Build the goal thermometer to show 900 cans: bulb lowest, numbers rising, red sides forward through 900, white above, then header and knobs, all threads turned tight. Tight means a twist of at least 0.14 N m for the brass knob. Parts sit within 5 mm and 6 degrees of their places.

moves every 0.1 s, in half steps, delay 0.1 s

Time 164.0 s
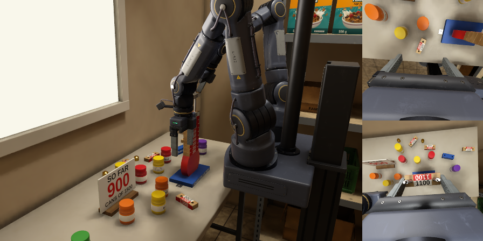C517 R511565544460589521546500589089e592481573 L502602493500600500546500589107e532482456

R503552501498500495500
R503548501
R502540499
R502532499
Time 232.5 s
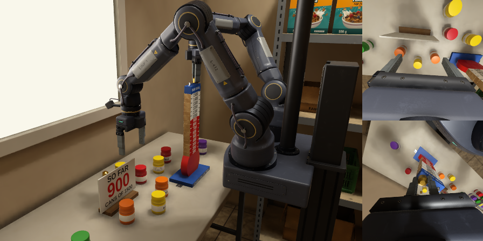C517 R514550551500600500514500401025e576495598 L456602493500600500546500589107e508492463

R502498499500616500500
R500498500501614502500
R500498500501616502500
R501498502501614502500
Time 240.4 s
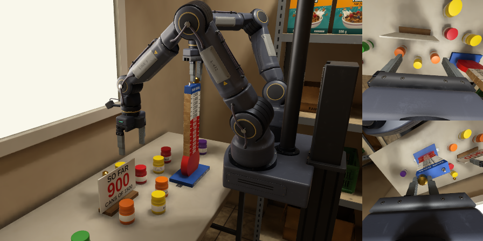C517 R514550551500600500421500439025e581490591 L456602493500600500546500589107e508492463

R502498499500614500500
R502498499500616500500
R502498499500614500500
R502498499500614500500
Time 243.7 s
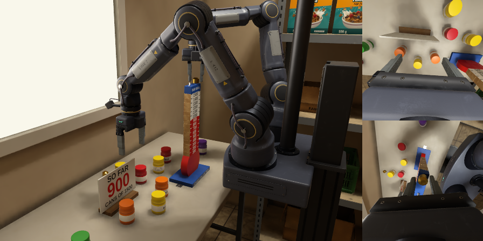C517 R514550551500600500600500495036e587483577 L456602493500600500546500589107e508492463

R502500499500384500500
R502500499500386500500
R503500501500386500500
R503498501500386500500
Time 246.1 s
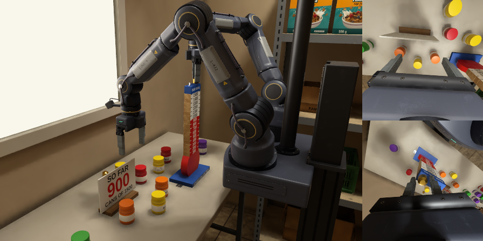C517 R514550551500600500526500404036e576496599 L456602493500600500546500589107e508492463

hold
hold
hold
hold
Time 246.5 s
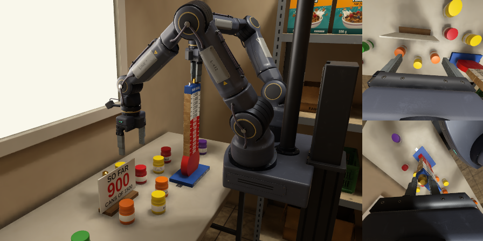C517 R514550551500600500545500410025e575497600 L456602493500600500546500589107e508492463

hold
hold
R503500501500524500500
R503500501500570500500
R502500499500602500500
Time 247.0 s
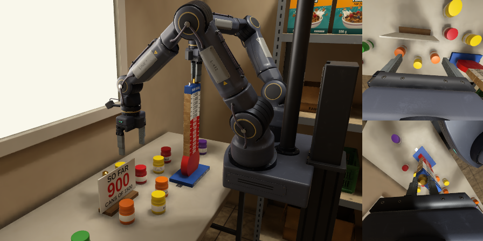C517 R514550551500600500539500408025e575497599 L456602493500600500546500589107e508492463

R502500499500612500500
R502500499500614500500
R502500499500616500500
R502500499500614500500
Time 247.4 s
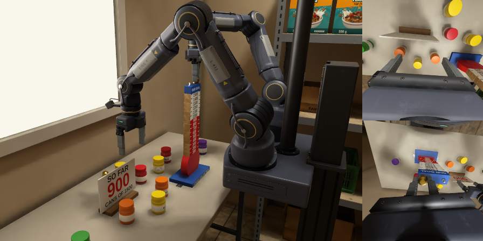C517 R514550551500600500453500412025e580491593 L456602493500600500546500589107e508492463

R502500499502616499500
R502500499502616499500
R502500499500614500500
R502500499500614500500
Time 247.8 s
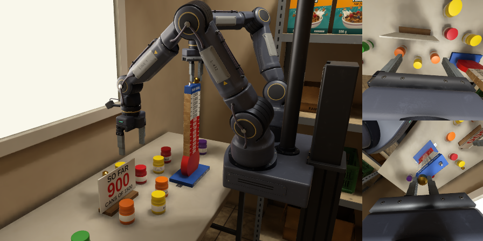C517 R514550551500600500406500467025e582488589 L456602493500600500546500589107e508492463

R502500499500614500500
R502500499500616500500e504494489
R502500499500614500500
R502500499500614500500
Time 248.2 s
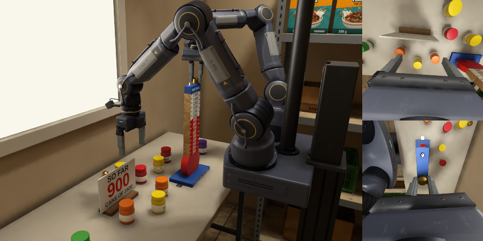C517 R514550551500600500412500548025e584486586 L456602493500600500546500589107e508492463

R502500499500614500500
R502500499500612500500
R502500499500614500500
R502500499500614500500
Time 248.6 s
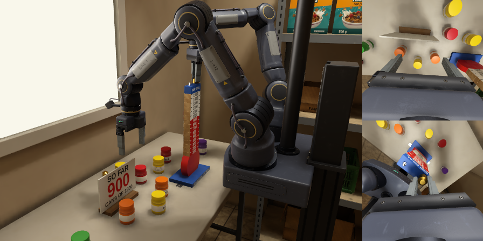C517 R514550551500600500476500597025e586485583 L456602493500600500546500589107e508492463

R502500499500614500500
R502500499500616500500
R502500499500614500500
R502500499500612500500
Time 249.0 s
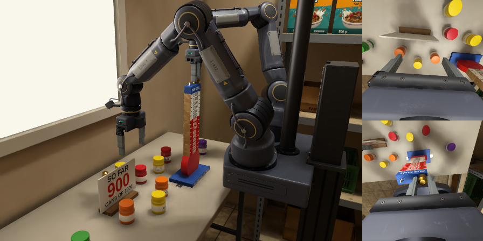C517 R514550551500600500557500582025e587484580 L456602493500600500546500589107e508492463

R502500499500614500500
R502500499500616500500
R502500499500614500500
R502500499500614500500
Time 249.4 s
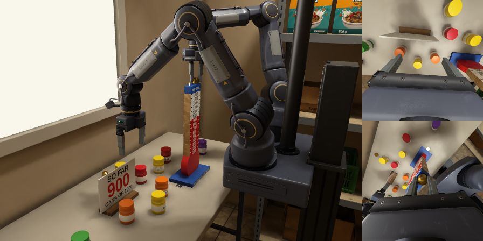C517 R514550551500600500599500513025e588483577 L456602493500600500546500589107e508492463

R502500499500616500500
R502500499500590500500
R502500499500544500500
hold
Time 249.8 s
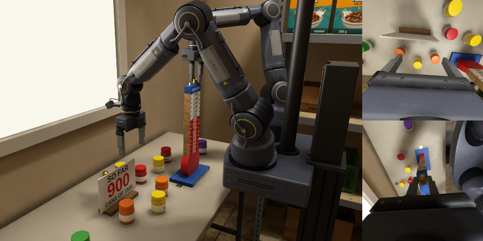C517 R514550551500600500581500441025e588482575 L456602493500600500546500589107e508492463

hold
R502500499500500500511
hold
hold
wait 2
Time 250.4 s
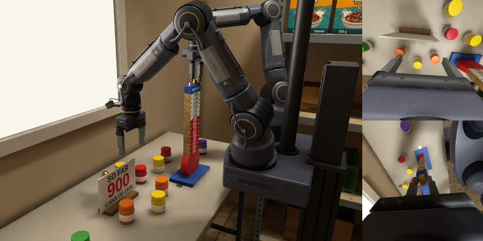C517 R514550551500600500577500436025e588482575 L456602493500600500546500589107e508492463

hold
R503498501500492500500
R503498501500450500500
R503498501500406500500
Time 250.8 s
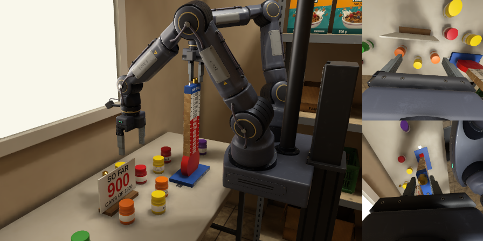C517 R514550550500600500578500438036e588482575 L456602493500600500546500589107e508492463

R504500500500384500500e495506518
R503500501500382500500
R502500499500382500500
R502498499500378500500
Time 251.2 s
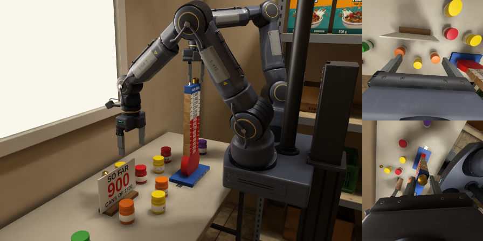C517 R514550551500600500600500509036e587483578 L456602493500600500546500589107e508492463

R504498498500378500500
R504498500500380500500
R503500501500380500500
R502500499500380500500
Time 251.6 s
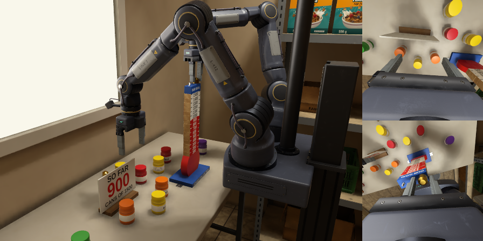C517 R514550551500600500556500583036e587484580 L456602493500600500546500589107e508492463

R502500499500380500500
R502498499500378500500
R503498501500380500500
R503498501500378500500
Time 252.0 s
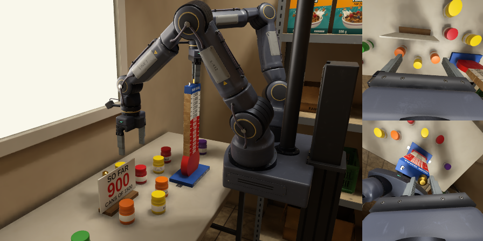C517 R514550551500600500473500596036e586485582 L456602493500600500546500589107e508492463

R504500498500378500500e489512520
R504500498500378500500
R503500501500378500500
R502498499500380500500
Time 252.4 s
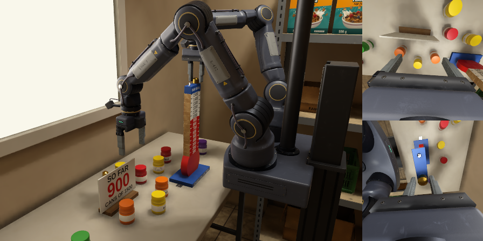C517 R514550551500600500408500540036e584487586 L456602493500600500546500589107e508492463

R502498499501378502500
R502498499500378500500
R503500501500380500500
R503500501500380500500e484518527
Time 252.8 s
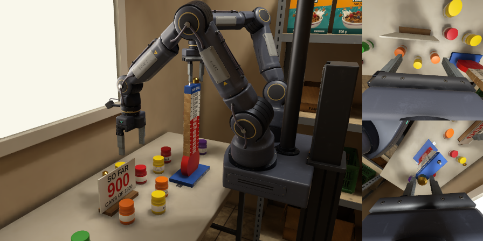C517 R514550551500600500411500455036e582489590 L456602493500600500546500589107e508492463

R504500500500380500500
R504498498500382500500
R502498499500378500500
R502500499500388500480
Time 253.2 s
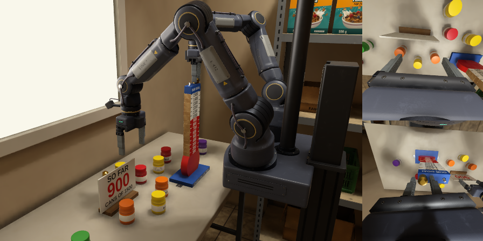C517 R514550551500600500478500402036e578493595 L456602493500600500546500589107e508492463

R502500499500428500500
hold
hold
hold
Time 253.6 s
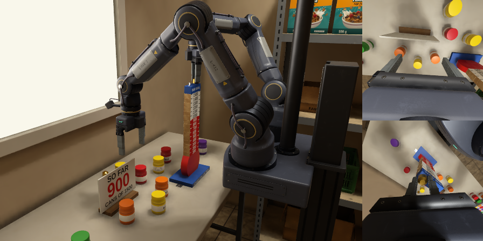C517 R514550550500600500532500405025e576496598 L456602493500600500546500589107e508492463

hold
R503498501500508500500
R503498501500546500500
R503498501500588500500
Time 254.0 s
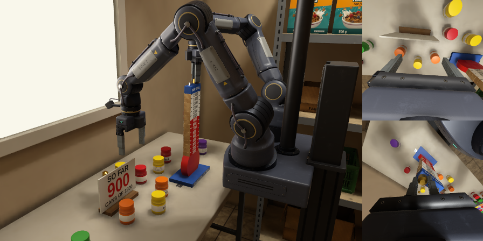C517 R514550551500600500526500403025e576495598 L456602493500600500546500589107e508492463

R504498500500610500500
R504498500500616500500
R504498498500614500500
R504498498500616500500
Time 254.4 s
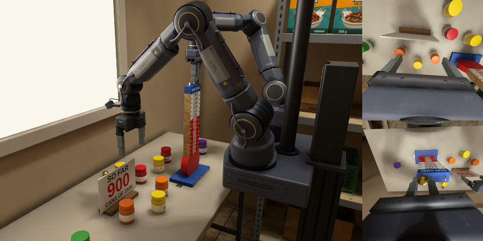C517 R514550551500600500450500414025e580491593 L456602493500600500546500589107e508492463

R504498498500614500500e509488485
R504498498500612500500
R502498499500612500500
R502498499500614500500
